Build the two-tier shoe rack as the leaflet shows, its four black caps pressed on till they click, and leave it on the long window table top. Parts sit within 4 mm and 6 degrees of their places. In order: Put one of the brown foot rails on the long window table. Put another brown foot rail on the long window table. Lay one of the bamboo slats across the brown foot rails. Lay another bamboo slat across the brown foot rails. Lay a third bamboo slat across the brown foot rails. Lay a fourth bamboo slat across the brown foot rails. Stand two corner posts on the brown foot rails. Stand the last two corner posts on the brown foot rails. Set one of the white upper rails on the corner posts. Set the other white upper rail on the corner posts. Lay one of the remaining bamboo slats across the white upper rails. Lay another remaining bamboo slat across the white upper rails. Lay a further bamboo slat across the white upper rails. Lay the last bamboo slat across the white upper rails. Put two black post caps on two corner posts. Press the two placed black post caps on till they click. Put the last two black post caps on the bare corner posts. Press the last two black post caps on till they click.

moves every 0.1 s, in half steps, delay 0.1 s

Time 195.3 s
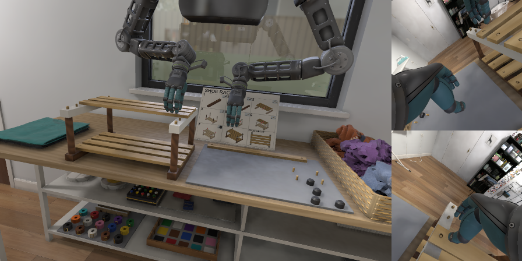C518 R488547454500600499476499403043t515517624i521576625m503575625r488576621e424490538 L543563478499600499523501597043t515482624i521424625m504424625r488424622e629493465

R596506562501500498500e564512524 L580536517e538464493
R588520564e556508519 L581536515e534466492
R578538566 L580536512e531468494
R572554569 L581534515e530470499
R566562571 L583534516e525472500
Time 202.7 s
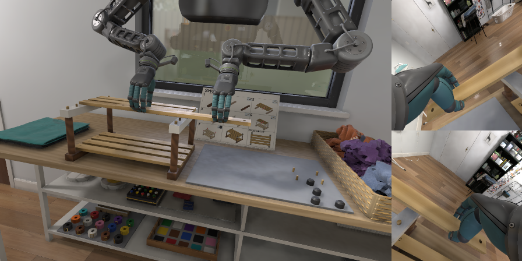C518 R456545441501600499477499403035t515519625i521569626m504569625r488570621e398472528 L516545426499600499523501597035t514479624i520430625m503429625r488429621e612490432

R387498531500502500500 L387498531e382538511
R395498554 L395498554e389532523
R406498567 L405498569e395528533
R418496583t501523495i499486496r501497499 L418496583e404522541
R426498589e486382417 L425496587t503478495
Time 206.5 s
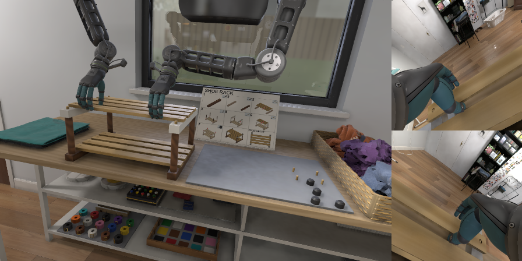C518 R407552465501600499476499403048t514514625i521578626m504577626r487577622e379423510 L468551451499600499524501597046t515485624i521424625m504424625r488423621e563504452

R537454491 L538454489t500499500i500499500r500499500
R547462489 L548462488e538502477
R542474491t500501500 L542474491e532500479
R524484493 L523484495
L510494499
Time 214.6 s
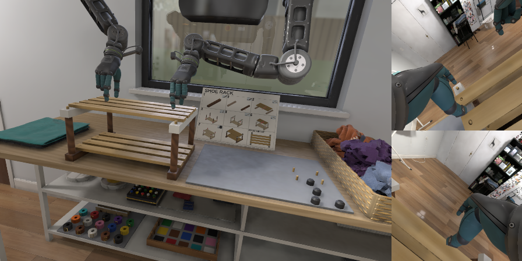C518 R429539449500600499491499400038t515510625i515582626m506544574r490540566e379423507 L487541448499600499530501596039t515489624i515414625m506457574r490459566e580504446

R572510457500478500500t500508500i500495500e538642601 L550524500500510500500t501500500i500502500
R593510460500472500500t500502500i500497500 L556530501500512500500t500502500i500502500
R608510461500468500500t500502500 L559536501500510500500t500498500i500505500
R612512466500468500500t500502499i500495499 L559540501500510500500t499496500i500505500e564482487
R613512469498466499500i500499500 L557544500500510500500t500495500i500504500e562478486
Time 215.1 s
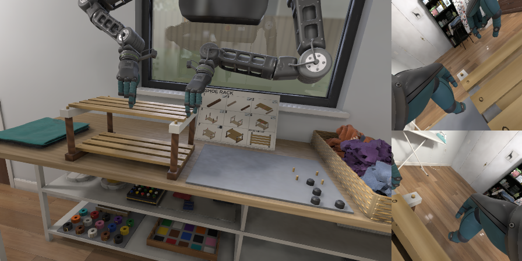C518 R451542438501600500512500401025t515519625i515574626m506543574r490540566e388457526 L500549449499600499538501593027t515483625i515424625m506457574r490459566e596502443

R615512470500466500500t500501500 L554546498500510500500t500496499i500504499e559478489
R614512471500466500500 L555548500502510501500t500499500i500501500
R615512474500468500500 L553550499502510501500
R614512476501468498500 L555550500500510500500
R614514476501468498500 L552550501500510500500
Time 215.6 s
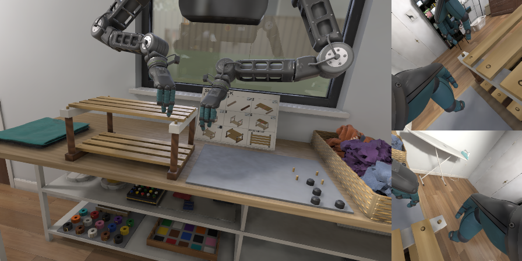C518 R481545431501600500541500409023t515521624i515574626m506543574r490540566e403483517 L514561448499600499546501589023t515480624i515426625m506457574r490459566e611496441

R608526477500470500500 L553550499500510500500i500501500e540478494
R601544483500472500500 L553550499500510500500
R590564486501476498500 L553548499500510500500
R580578487499478497500 L552548501502510501500
R576588490498478499500 L555550500500510500500
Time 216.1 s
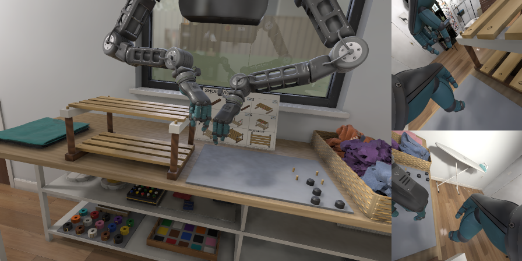C518 R507555426501600501562500421023t515521624i515574626m506543574r490540566e419498503 L528574449499600499554501584023t515480625i515426625m506457574r490459566e621491441

R575590489500478500500 L555550500500510500500
R575590484501480498500 L552548501501508498500e519484499
R572588480501480498500 L548546499500508500500
R569586479500480500500 L542540498500508500500
R565582477500482500500 L538536501500508500500
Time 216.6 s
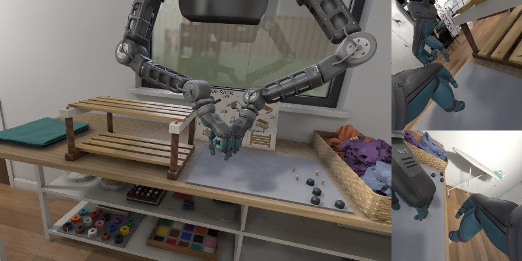C518 R526578422501600501576500435023t515521624i515574626m506543574r490540566e436504491 L541586449499600499561501579023t515480625i515426625m506457574r490459566e627487442

R554566482498486499500 L528526499
R535546485498490499500 L521518500500504500500
R517526494500494500500 L509510500
hold
L498500499
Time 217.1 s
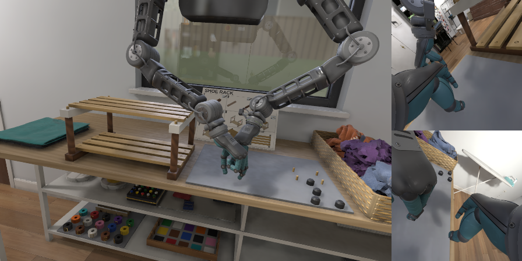C518 R536591418501600501582500443023t515521624i515574626m506543574r490540566e450505480 L547591449499600499564501577023t515480625i515426625m506457574r490459566e629486443

hold
hold
B500505500
B500515500
R504500500 B500529500
B500542500
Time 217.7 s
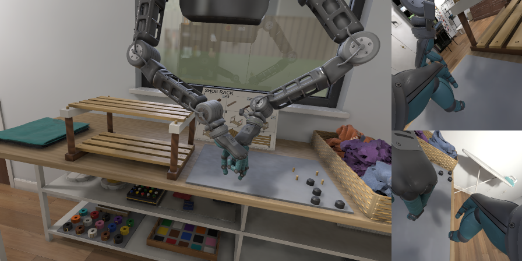C518 R538591418501600501582500442023t515521624i515574626m506543574r490540566e451505479 L548591448499600499564501577023t515480625i515426625m506457574r490459566e631486443

B500552500
B501560500
B501565501
B500568501
B500567500
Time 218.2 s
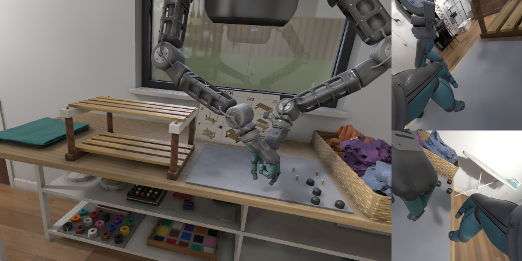C518 R564591412501600501582500443023t515521624i515574626m506543574r490540566e478505473 L574591442499600499564501577023t515480625i515426625m506457574r490459566e657486436

B501564500
B501558500
B500550501
B500539500
B500526500
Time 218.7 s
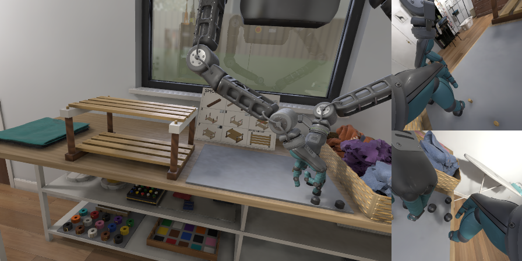C518 R596591405501600501582500443023t515521624i515574626m506543574r490540566e508505466 L606591435499600499564501577023t515480625i515426625m506457574r490459566e688486429

B500513500
hold
hold
hold
hold
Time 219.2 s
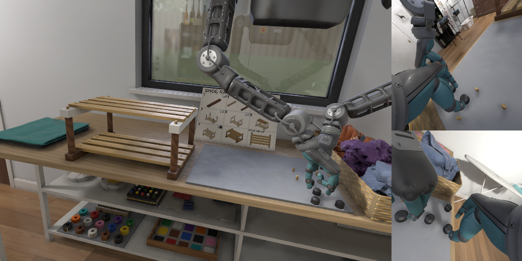C518 R602591403501600501582500443023t515521624i515574626m506543574r490540566e515505464 L612591433499600499564501577023t515480625i515426625m506457574r490459566e695486428

hold
hold
R502522501 L504522497
R504542500497500501500 L505542496
R504550502 L505550496
R502542501 L503542499
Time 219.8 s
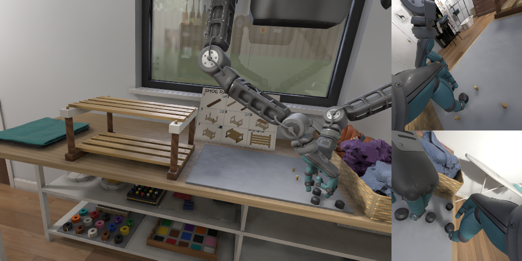C518 R602595403501600500582499443023t515521624i515574626m506543574r490540566e518505463 L613595432499600499564501577023t515480625i515426625m506457574r490459566e693487428

R498526499 L501526498
hold
L500500500
hold
Rt500505500i500494500 Lt500494500i500505500
hold
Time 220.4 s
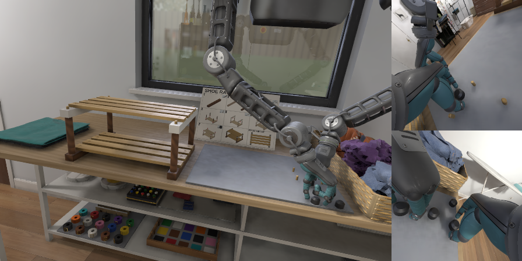C518 R603601403501600500582499443023t515521624i515574626m506543574r490540566e521505462 L613601432499600499564501577023t515480625i515426625m506457574r490459566e691490430

Rt500505500i500494500 Lt500495500i500505500
Rt500505500i500494500 Lt500495500i500505500
Rt500504500i500494500 Lt500495500i500505500
Rt500505500i500494500 Lt500495500i500505500
Rt500504499i500495499 Lt500499500i500502500
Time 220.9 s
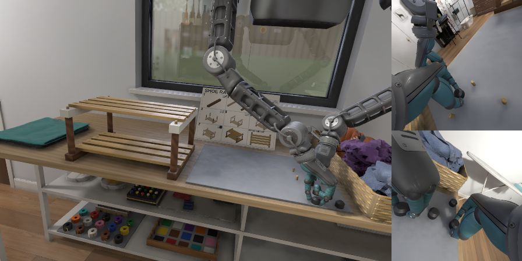C518 R603601403501600500582499443012t515527625i516566626m506543574r490540566e521505462 L613601432499600499564501577012t515472625i515433626m506457574r490459566e691490430

Rt501508498i501492497m500500497r500500498 Lt500495498i500506498m500500499
Rt501512497i502488496r500500497 Lt501491497i501510497m500500497r500500497
Rm500500497r500500497 Lt501488497i501512497
Rt501513497i502488497m500500497r500500497 Li501510497m500500497r500500497
Rt501513496m500500497r500500497 Lt501488497i501510497m500500497r500500497
